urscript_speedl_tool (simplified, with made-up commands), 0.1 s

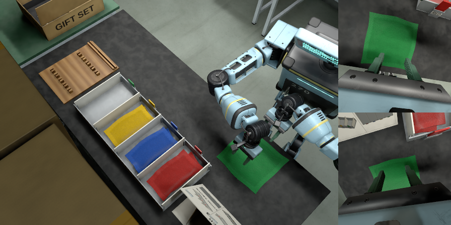R 309 1330 536, -16 98 -14, -65 0 76, 56. L 444 1334 650, -32 91 -26, -65 -1 76, 56. Base. Camera 1479, 0 87 50, 100 0 0

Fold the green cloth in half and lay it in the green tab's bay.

right: speedl(in_tool([0.000, 0.000, 0.000, 0.00, 0.00, 0.00]), a=5)
right: rq_move(124)
left: speedl(in_tool([0.000, 0.000, 0.000, 0.00, 0.00, 0.00]), a=5)
left: rq_move(125)
set_base([-0.050, 0.071, 0.01])
